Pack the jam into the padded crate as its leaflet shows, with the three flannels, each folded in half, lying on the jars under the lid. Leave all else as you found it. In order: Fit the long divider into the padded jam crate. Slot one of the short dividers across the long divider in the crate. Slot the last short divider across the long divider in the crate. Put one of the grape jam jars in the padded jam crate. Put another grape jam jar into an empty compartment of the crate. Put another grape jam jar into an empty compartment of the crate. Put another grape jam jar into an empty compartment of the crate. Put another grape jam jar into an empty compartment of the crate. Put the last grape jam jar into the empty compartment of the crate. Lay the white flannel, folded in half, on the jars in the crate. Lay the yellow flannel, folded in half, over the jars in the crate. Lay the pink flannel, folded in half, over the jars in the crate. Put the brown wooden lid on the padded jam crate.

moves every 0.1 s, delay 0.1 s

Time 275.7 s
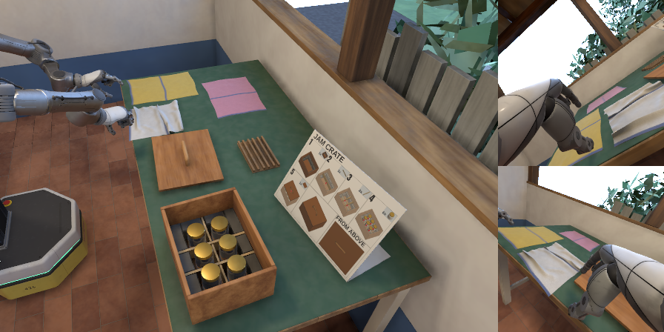C544 R382728546497593536578480559045t512508634i516593636m507547580r489543571e342635447 L353734624564573523431568475046t512492634i516407635m507453580r489457571e249714676

R477499520513506518500
R471497525516508524500e506511507
R467494529519510530500e507512509
R464490532521512535500e507517508
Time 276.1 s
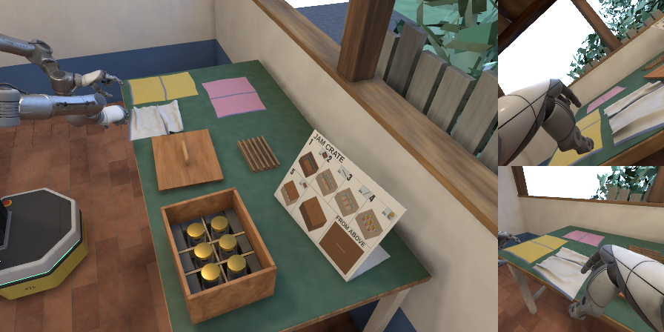C544 R372727555478582553587492548045t512508634i516593636m507547580r489543571e344640447 L353734624564573523431568475046t512492634i516407635m507453580r489457571e249714676

R464485534524514541500
R466480534525515546500e507522509
R470476532526516551500e506527509
R474472530527517556500e505531507
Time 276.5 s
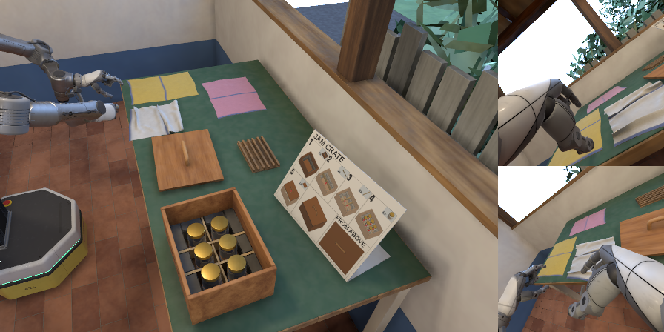C544 R358720570456538581589530534045t512508634i516593636m507547580r489543571e346648450 L353734624564573523431568475046t512492634i516407635m507453580r489457571e249714676

R482470527528518561500e504533506
R491469522529517565500e503534508
R499472516529516567500e501536507
R507476511530515569500e499538506
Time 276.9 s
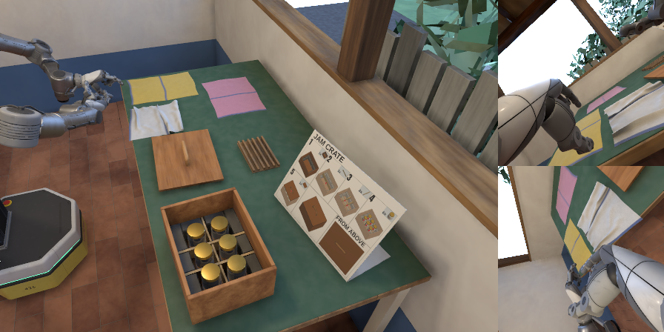C544 R351705583477469592547579539046t512508634i516593636m507547580r489543571e348661452 L353734624564573523431568475046t512492634i516407635m507453580r489457571e249714676

R513481505532515571500e497539505
R518490499533514572500e494542505
R522499494535513571500e491544504
R523507490536513568500e489544504
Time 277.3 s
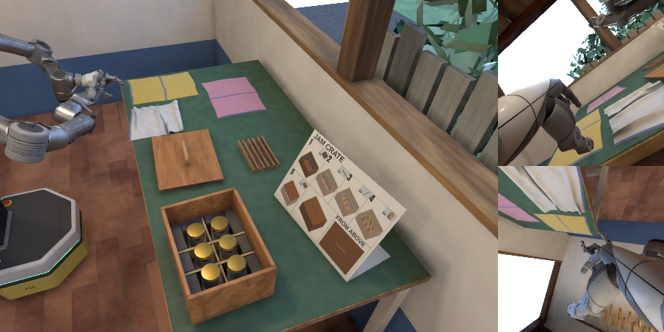C544 R360696584547442566478565573046t512508634i516593636m507547580r489543571e346677454 L353734624564573523431568475046t512492634i516407635m507453580r489457571e249714676

R522515487537513565500e487543503
R520521485538513562500e485542503
R518526483538514557500e483540502
R514530481536515552500e482537502
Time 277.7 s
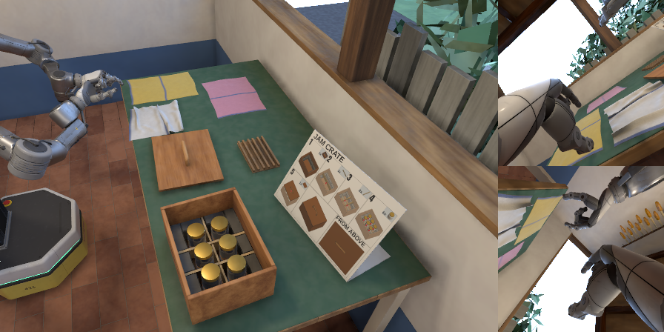C544 R371703578594488531467484593046t512508634i516593636m507547580r489543571e341694455 L353734624564573523431568475046t512492634i516407635m507453580r489457571e249714676

R511531481535516547500e482534502
R507531481533517542500e482531503
R504531482529517536500e483528503
R502529484526516531500e484524502
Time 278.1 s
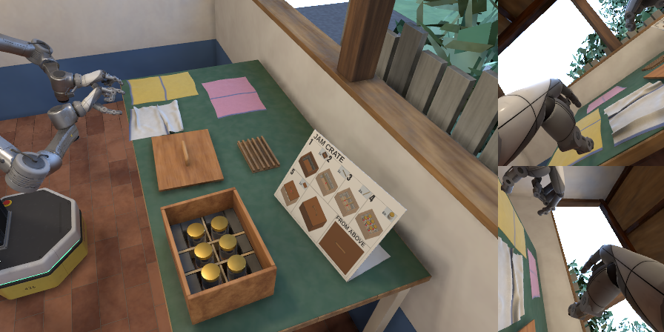C544 R377718570588543519518432571046t512508634i516593636m507547580r489543571e334708455 L353734624564573523431568475046t512492634i516407635m507453580r489457571e249714676

R501525485522515526500e486520502
R499521487518513520500e487517502
R498517489514511516500e490513502
R498513492510509511500e493509502
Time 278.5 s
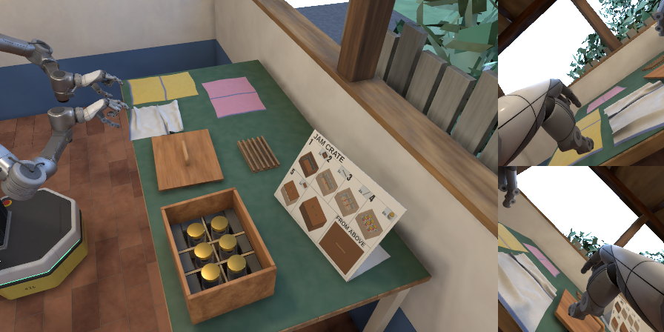C544 R376730564570568522558428538046t512508634i516593636m507547580r489543571e327716455 L353734624564573523431568475046t512492634i516407635m507453580r489457571e249714676

R499507496506506507500e496506503
R499503498e498503502
R499500499e500501501
Re501500501
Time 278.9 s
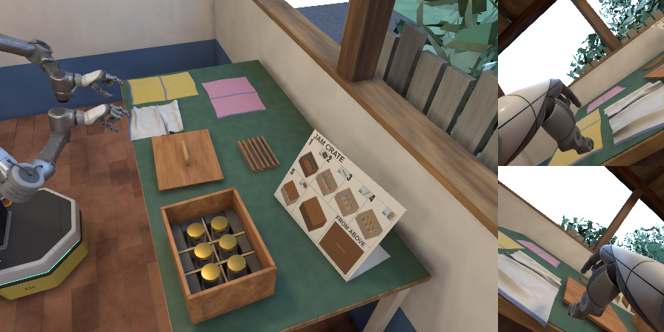C544 R376735561564573524569432525046t512508634i516593636m507547580r489543571e325719455 L353734625564573523431568475046t512492634i516407635m507453580r489457571e249714676

hold
hold
hold
R497504501 L499505497
R496510503 L498512494
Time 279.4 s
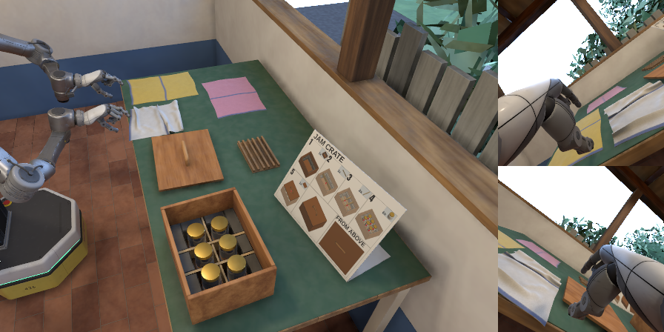C544 R376735561564573523569432525046t512508635i516593636m507547580r489543571e325719455 L353734624564573523431568475046t512492634i516407635m507453580r489457571e249714676

R494515504 L498517492
R494517504 L498520492
R493518505e495508506 L498521491e501509492
R494518505e496507506 L498521491
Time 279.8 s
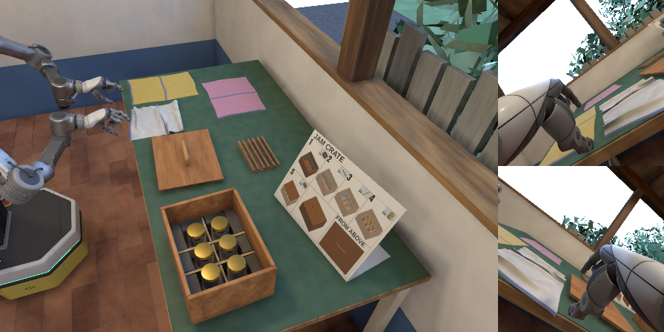C544 R374741563564573523569432525046t512508634i516593636m507547580r489543571e323722457 L353742621564573523431568475046t512492634i516407635m507453580r489457571e248719672

R494518505e495508506 L499520491
R493518504e494509506 L498521490
R493517504e494508507 L498521491
R494517505e495508507 L499520492
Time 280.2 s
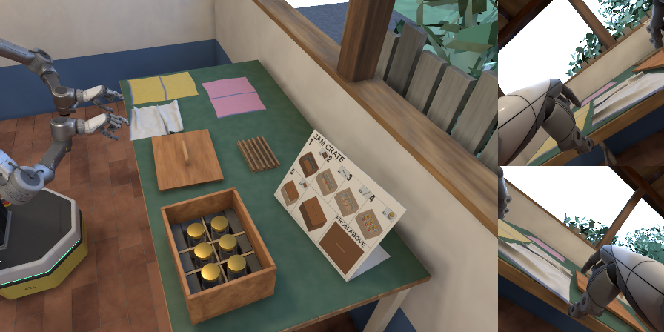C544 R371749565564573523569432525046t512508635i516593636m507547580r489543571e320726459 L352751617564573523431568475046t512492634i516407635m507453580r489457571e248723669

R495518505e495508507 L504519496
R498519504e496507507 L510518501
R502518504501500500500e498504507 L514516504
R506517503 L514515505
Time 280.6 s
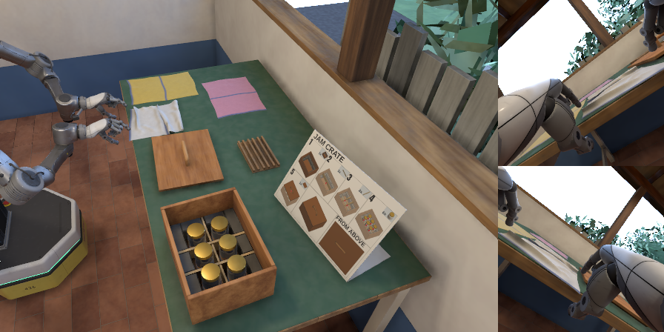C544 R370758567564573523569432525046t512508634i516593636m507547580r489543571e318729462 L355760616564573523431568475046t512492634i516407635m507453580r489457571e249726665

R507514502 L513512506
R506512502 L512508505
R504509502 L510504504
R502506501 L507502503
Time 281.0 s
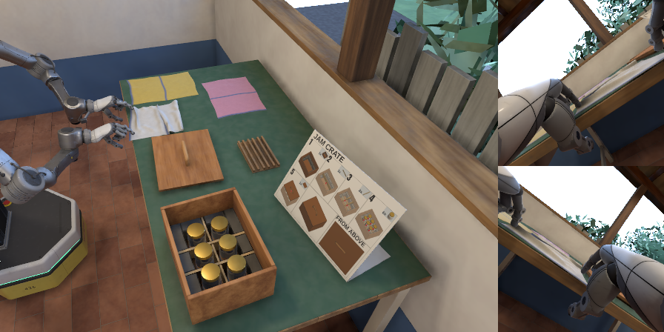C544 R373764569564573524569432525046t512508634i516593636m507547580r489543571e317730464 L361765619564573523431568475046t512492634i516407635m507453580r489457571e252726663

R501503500
L501499500
hold
hold
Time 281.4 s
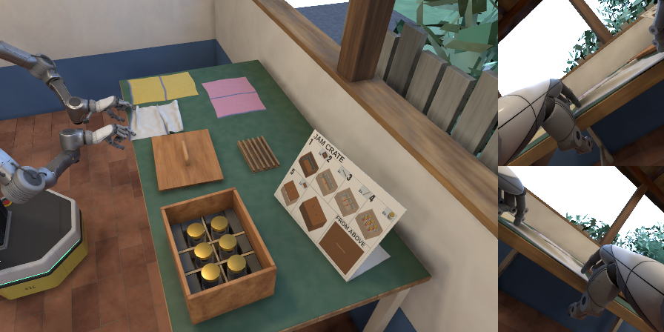C544 R374765569564573524569432525046t512508634i516593636m507547580r489543571e317731464 L363765619564573523431568475046t512492634i516407635m507453580r489457571e253726662

hold
hold
hold
R500499499
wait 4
L499500500
R499500500
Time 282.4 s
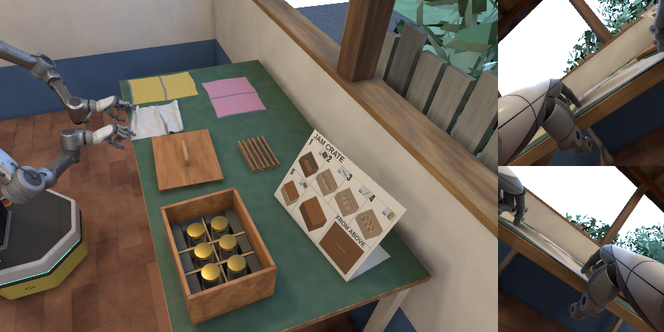C544 R374765569564573524569432525046t512508634i516593636m507547580r489543571e317731464 L363765619564573523431568475046t512492634i516407635m507453580r489457571e253726662

hold
R499500500
R499500499
R499501499
L499500500
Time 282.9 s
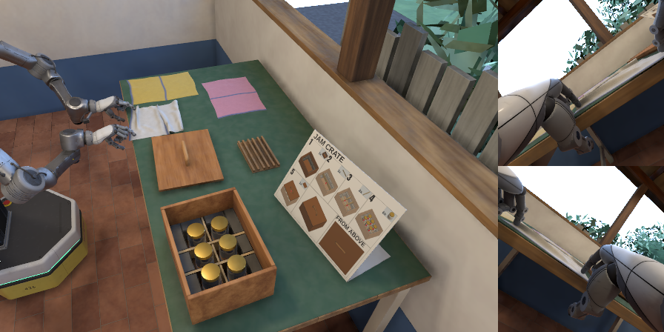C544 R374766569564573524569432525046t512508634i516593636m507547580r489543571e317731464 L363765619564573523431568475046t512492634i516407635m507453580r489457571e253726662

R499500500
hold
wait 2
R500500500
R500501500 L499500499
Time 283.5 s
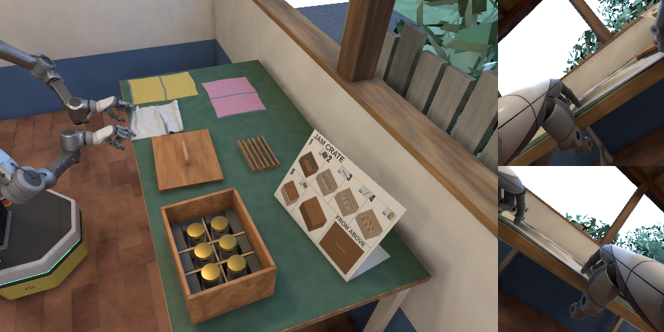C544 R374766569564573524569432525046t512508634i516593636m507547580r489543571e317731464 L363766619564573523431568475046t512492634i516407635m507453580r489457571e253727662

R499501500
R499501500
R499501500i501500500 L500500500
R499501500
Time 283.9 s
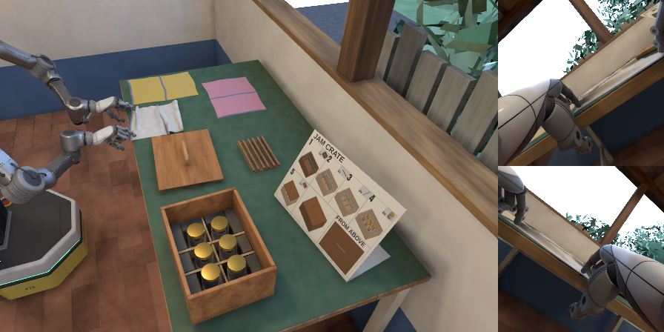C544 R374767569564573524569432525046t512508634i516594635m507547580r489543571e317731464 L363766619564573523431568475046t512492634i516407635m507453580r489457571e253727662

R500501500i501499500
Rt500500499
R500501500i501498500 L499500500
hold
Ri501497500
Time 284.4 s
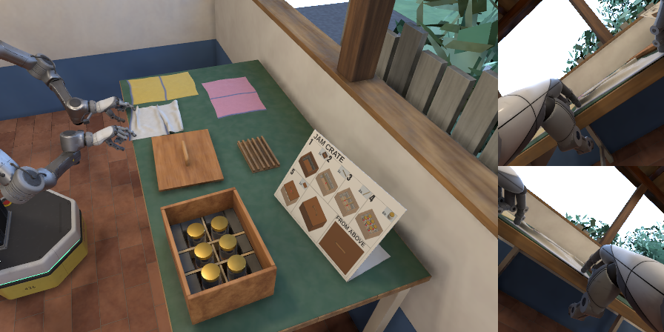C544 R374767569565573524568431524046t512509634i516595635m507547580r489543571e317731465 L363766619564573523431568475046t512492634i516407635m507453580r489457571e253727662

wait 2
R499501501499500501500i500496501 L498501499
L496503498
R498501500499500501500 L493503498
R497501500 L491501497
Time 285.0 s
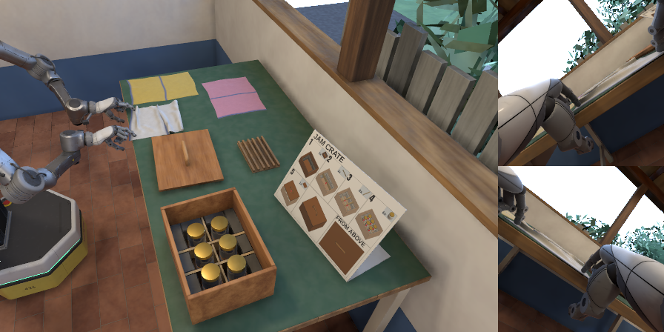C544 R374767569564573523569432525046t512508634i516595635m507547580r489543571e317732465 L362767619564573523431568475047t512492634i516403635m507453580r489457571e252727662

R497501500i501494500 L491500497
R496501499 L491500497i500505501
R495501499 L491500497
R495501498i501492500 L490500497i500506501
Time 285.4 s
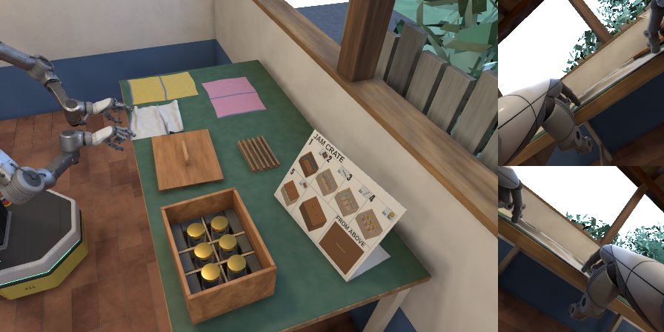C544 R373767568564573523569432525047t512508634i516597635m507547580r489543571e316732465 L359767618564573523431568475048t512492634i516403635m507453580r489457571e250728662

R495501498i501491501 L490500497i500507500
R495500498i501490501 L490500497i500508500
R495500499 L491500497e498499502
R496501499i501489500 L492500497i500508500
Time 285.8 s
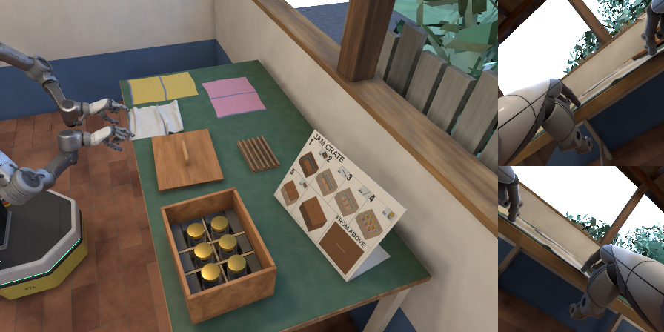C544 R372767568564573523569432525047t512508634i517596636m507547580r489543571e315732464 L355767617564573523431568475047t512492634i516404635m507453580r489457571e248729662

R497501499 L495500498i501509500
Ri501488500
Ri500488500 Li501509500
Ri500488500
Li501509500
Ri500487500 L499500499i501510500
R498499499 L500496498
R499497499i500486500 L501493497
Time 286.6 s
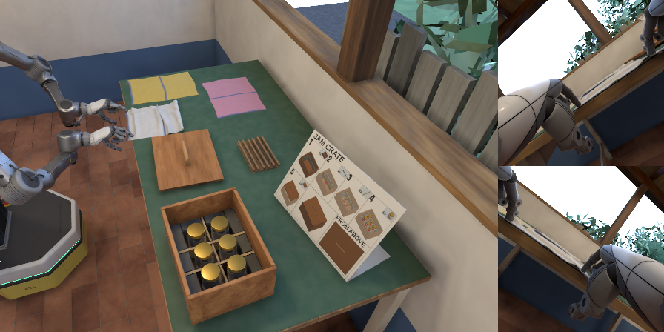C544 R371767568564573523569432525047t512508634i516596635m507547580r489543571e315732464 L353767616564573523431568475046t512492634i516405635m507453580r489457571e247729663

R499495499 L504493498
R500495499 L507494500
R502496500 L509496502i500500501
R503497501i501496499 L509499504i499495501
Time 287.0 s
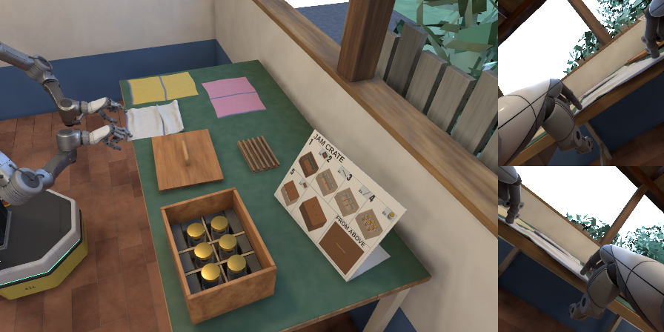C544 R371765568564573523569432525043t512508634i516587636m507547580r489543571e315732463 L355765616564573523431568475042t512492634i517414635m507453580r489457571e248729662

R503499501i501499500 L508501504i499493500
R503502501i500502500 L506502503
R502503501i500505500 L503504501i500497500
R500505500i500506500 L500506500i500498500
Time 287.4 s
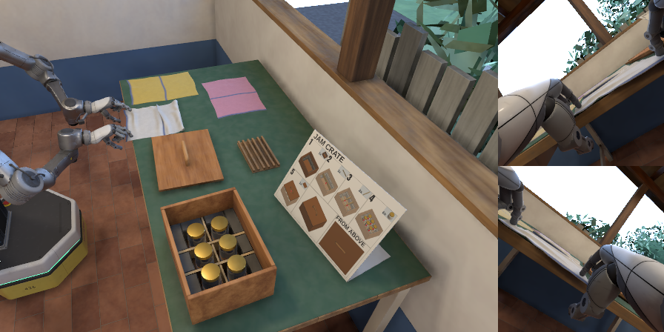C544 R373765568564573523569432525041t512508634i517585635m507547580r489543571e316732464 L359765617564573523431568475045t512492634i516408636m507453580r489457571e250728662

R499506499i500506500 L496506498
R499505499i500505501 L492503497e498500501
R498504499i500503501 L490502496i500503500
R496503498i500502501e501499501 L490501496
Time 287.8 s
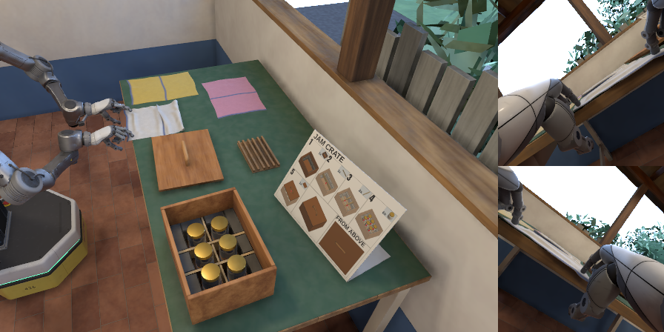C544 R372767568564573523569432525045t512508633i516593635m507547580r489543571e315732464 L357767617564573523431568475048t512492634i516402635m507453580r489457571e250729661

R496502498 L490500496i501506500
R497501498i500497500 L491500497i501507500
R497500499i500496500 L494500498i501508500
Ri500494500 Li500508500
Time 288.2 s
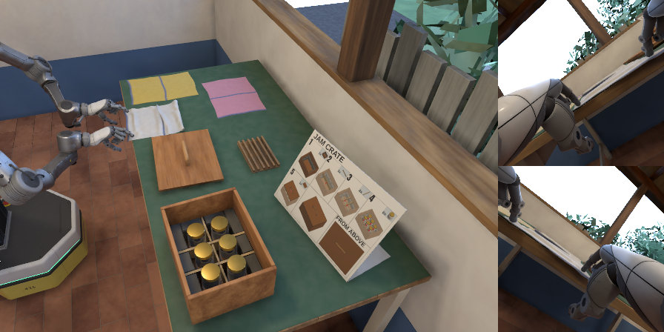C544 R371767568564573523569432525048t512508634i517598636m507547580r489543571e315732463 L354767615564573523431568475048t512492634i516402635m507453580r489457571e248729662

Ri500493500 Li500509501
Ri500492500 Li500510501
Ri500491500 L499499500
L500497501i501511500
Ri500491500 L501494501
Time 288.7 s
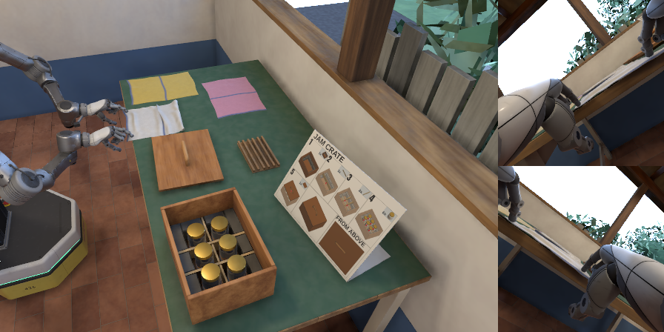C544 R371767568564573523569432525047t512508634i516597635m507547580r489543571e315732463 L354767615564573523431568475047t512492634i516404635m507453580r489457571e247729662

Ri500490501 L504494502i501509500
R498500499 L506496502
Ri500489501 L506500502
L505503501i500499500
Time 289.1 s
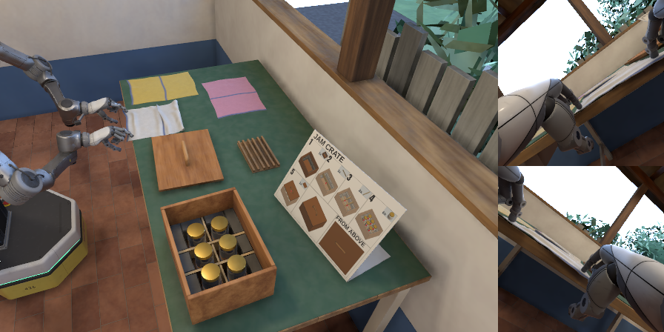C544 R371767568564573523569432525047t512508634i516596635m507547580r489543571e315732463 L355765616564573523431568475042t512492634i517413635m507453580r489457571e248729662

Ri500489500 L502505501i499498500
Ri501489500 L501507501i499497500
Ri501488500 Li500498501
Li500499501
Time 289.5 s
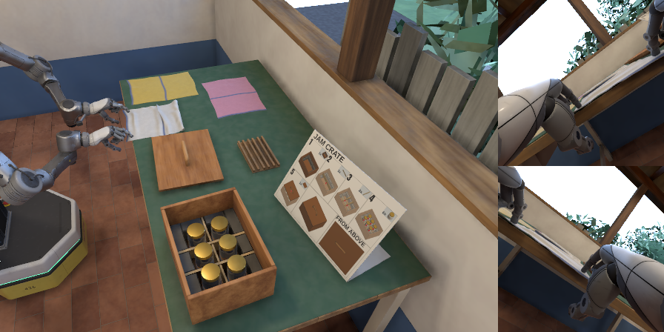C544 R371767568564573523569432525046t512508634i516595636m507547580r489543571e315732463 L356766616565573523432569475044t512492634i516409635m507453580r489457571e249729661

hold
Li500501500
Ri501488499
L500502500i501501500
L498502500
Ri501488500 L496502499e501499502
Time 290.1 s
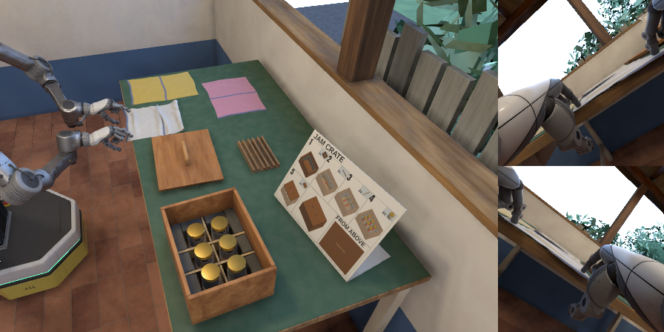C544 R371767567564573523569432525046t512508634i516594635m507547580r489543571e315732463 L356767616565573523432569475046t512492634i516406635m507453580r489457571e249729661

L494501498
L493500497i500504500
L492500497i500506501
L493500498i500507501
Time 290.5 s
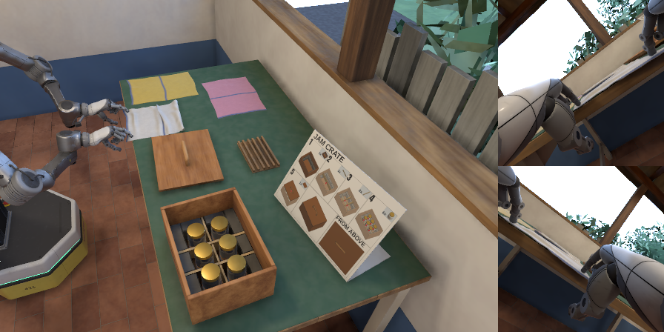C544 R371767568564573523569432525046t512508634i516594635m507547580r489543571e315732463 L354767615564573523431568475048t512492634i516402635m507453580r489457571e248729662

Ri500488500 Li500508501
Li500509500
Ri500487501 Li500510500
L498501499
L498501499i501510500
Li501511500
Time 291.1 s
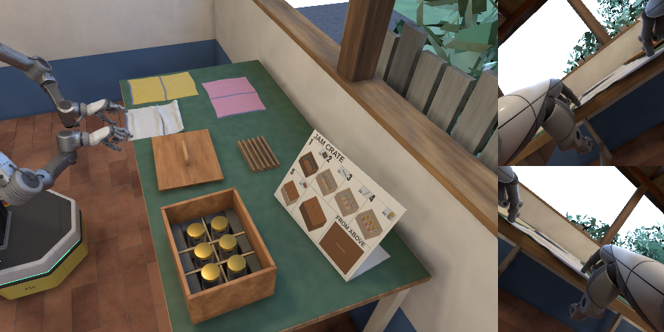C544 R371767568564573523569432525046t512508634i516594636m507547580r489543571e315732463 L353767615564573523431568475047t512491634i516403635m507453580r489457571e247730662

Ri501488500
L500497500i501512500
L501492500
Ri502488499 L504491502i500511500
L508494503
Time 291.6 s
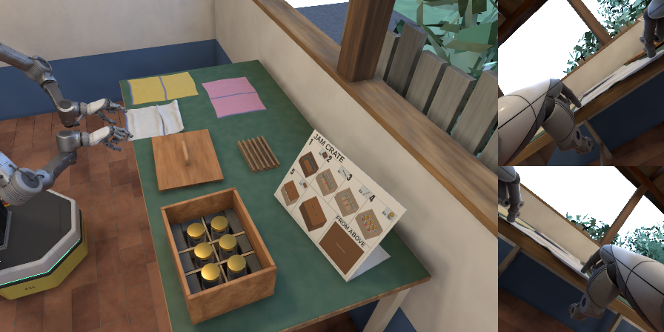C544 R371767568564573523569432525046t512508634i516594636m507547580r489543571e315732463 L353766615564573523431568475044t512491634i517410635m507453580r489457571e247729662

L509497503i500496500
L508498503i500492500
L505499502i500492500
Li500495500e504496502
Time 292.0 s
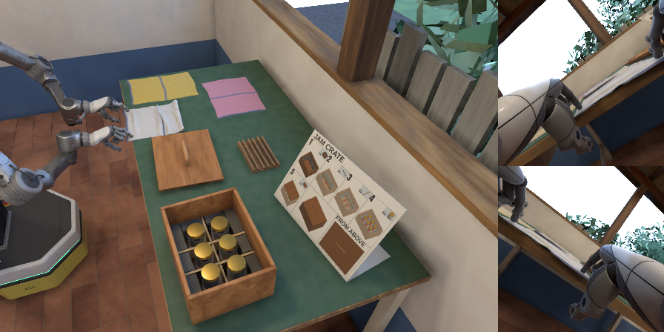C544 R371767567564573523569432525046t512508634i517594635m507547580r489543571e315732463 L357764616564573523431568475043t512491634i517411635m507453580r489457571e249728662

hold
Li500499500
hold
Ri500488500 L499501500
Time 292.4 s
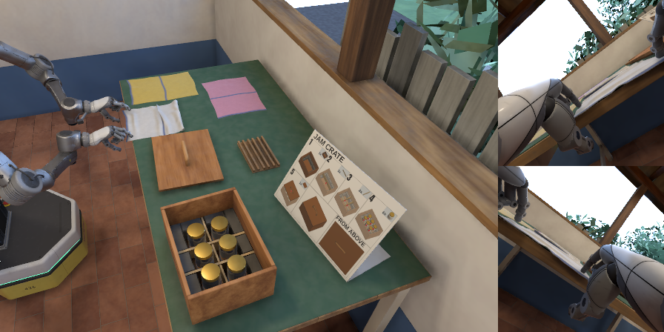C544 R371767567564573523569432525046t512508634i517594635m507547580r489543571e315732463 L358764617564573523431568475046t512492634i517407635m507453580r489457571e250728663

L499505500
L499507499
L499506499
Ri501487500 L499503499
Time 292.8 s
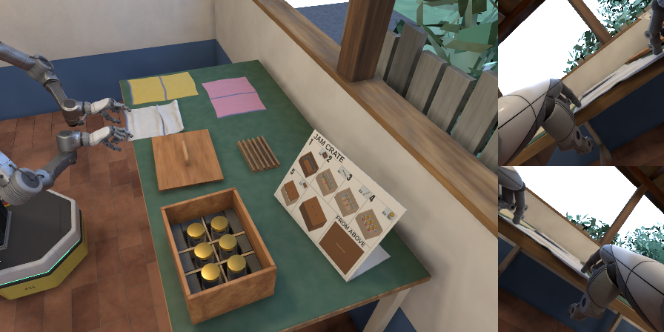C544 R371767568564573523569432525046t512508634i516594635m507547580r489543571e315732463 L358767617564573523431568475046t512492634i516406635m507453580r489457571e250728662

L499502500
hold
Li500502501
Li500503501
L497501499
L495501498i500504500
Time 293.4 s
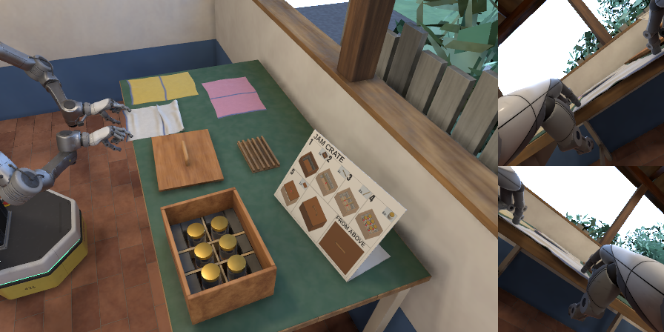C544 R371767568564573523569432525046t512508634i516594635m507547580r489543571e315732463 L357767616564573523432569475047t512492634i516404636m507453580r489457571e250729662

L493501498
L492500497i500506500
L491500497i501507500
L492500497i501507500
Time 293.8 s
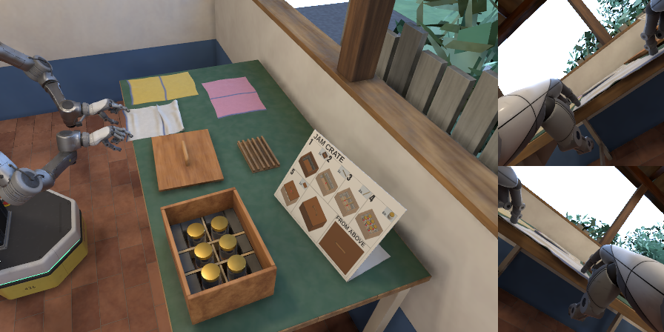C544 R371767568564573523569432525046t512508634i516594635m507547580r489543571e315732463 L355767616564573523431568475047t512492634i516404635m507453580r489457571e248729662

L494501498
Li500508500
hold
hold
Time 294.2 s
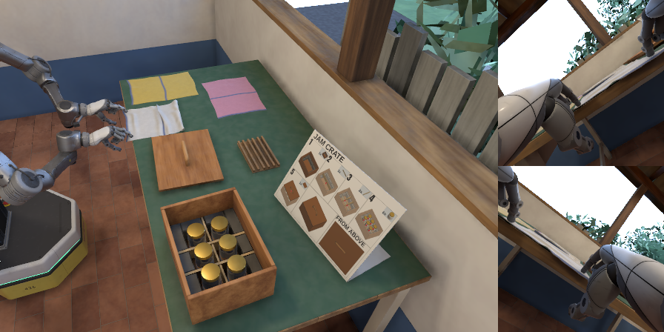C544 R371767568564573523569432525046t512508634i516594635m507547580r489543571e315732463 L353767615564573523431568475047t512492634i516404635m507453580r489457571e247730662

R499500500t500503500i500495500 L499499501t500499500i500504501
R500499500t501505500i500498500 L500497501t500497500i500502501
R500498500i500499500 L501496502
R500496500t500504500 L501496502500500500500t500497500i500499500
R501495500t500504500 L501496502t500497500
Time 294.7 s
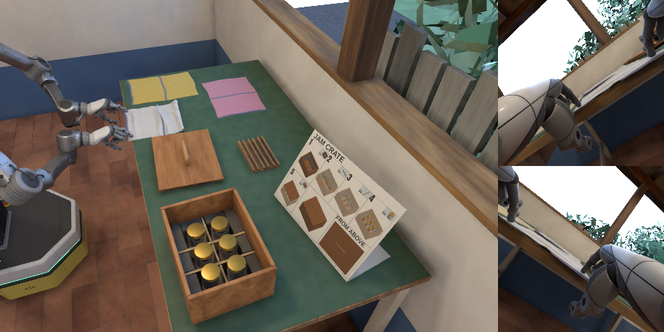C544 R371766568564574523569432525041t512513634i516594635m507547580r489543571e315732463 L354766616564573523431568475044t512489634i516405636m507453580r489457571e247729662

R501495500 L501495501i500498500
R502495501 L502495501t500498500
R502496501 L502495501t500498500i500499500
R502496501 L502496502i500498500e505496503
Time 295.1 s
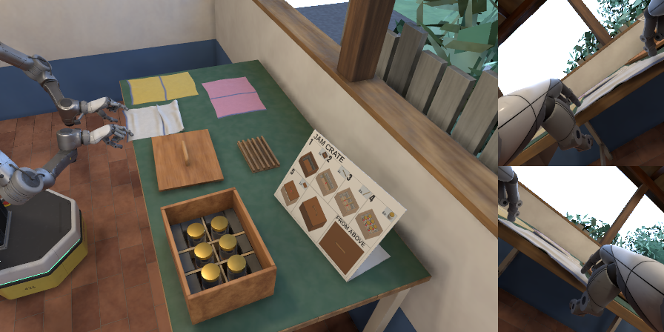C544 R372765568564574523569432525038t513516634i516593635m507547580r489543571e316732463 L354765616564573523431568475043t512487634i516403636m507453580r489457571e247729663

R502497501 L502496502t500498500
R502497501 L503496501
R502496501 L503497501i500498500
R502496501 L502497501t500499500
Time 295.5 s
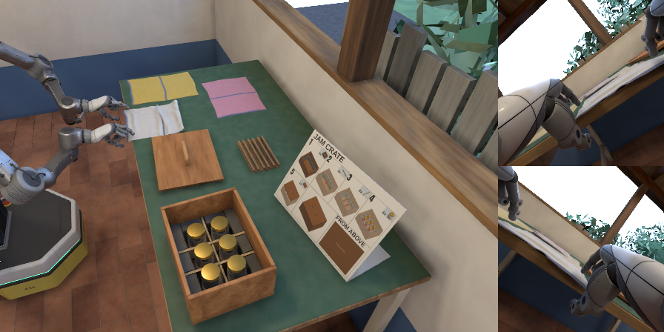C544 R373764568564574523569432525038t513516634i516593635m507547580r489543571e317731464 L356763617564573523431568475042t513485634i516401636m507453580r489457571e249728664

R502496501t499497500i500499500 L502496501i500498500
R502497501t500506500i501490500m500500499r500500499 L502496501i500498500
R502497501t499498500i500498500m500500501r500501500 L503496501
R503496500t500501500i500497500r500501500 L503496501i500503500
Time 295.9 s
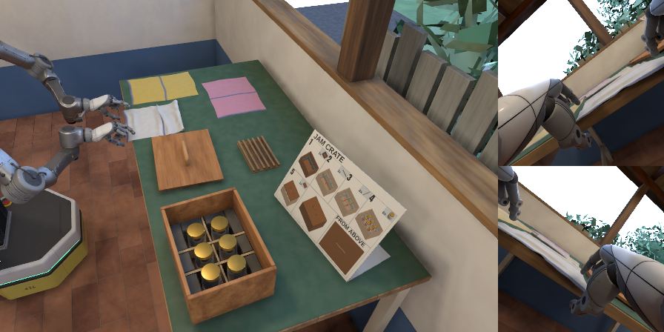C544 R374763569564574523569432525034t513517634i516588635m507547580r489543571e317731464 L357762618564573523431568475043t513484634i516399636m507453580r489457571e249727664

R503496500t500500501i500497500m500500501r500500501 L503496501t500488498i501516501m500500498r500499498
R502496501t500501500i500495500r500499500 L502496502t500501500i500500499m500500501r500500501
R502496501t500502500i500495500 L502496502t500499500i500499499m500500501r500500501
R502496501t501503500i500495500 L502496501t500501501i500498499m500500501
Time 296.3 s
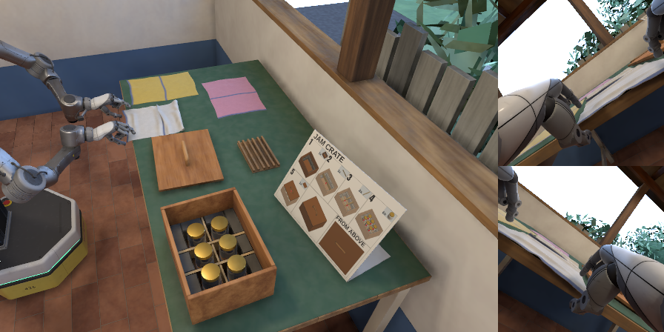C544 R376761569564574523569432525032t513517634i516584635m507547581r489543572e318730464 L359761618564573523431568475035t514480634i516405636m507453580r489457571e250726664

R502497501i500495500 L502497501t500499500i500504500
R501498500t500503500i500495500e504497503 Li500505500
Rt501503500i500495500 L500499500t500498500i500505500
Rt501504500i500495500 Lt500499500i500505500
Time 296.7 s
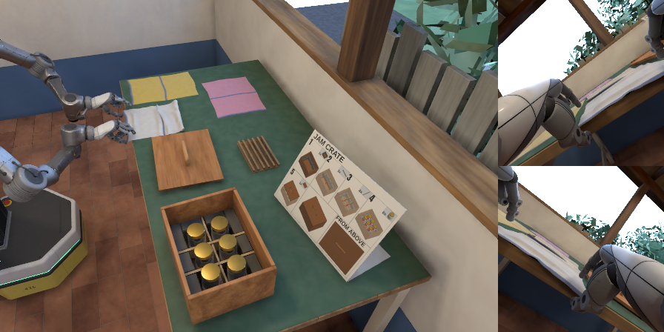C544 R377760570564574523569432525026t514520634i516578635m507547581r489543571e319730465 L360760619564573523431568475034t513480634i516407635m507453580r489457571e251726664

Rt501504500i500495500 Li500505500
Rt501504500i500495500 L499499500i500505500
Rt501504500i500495500 Lt500499500i500505500
Rt501504500i500495500 Lt500498500i500505500
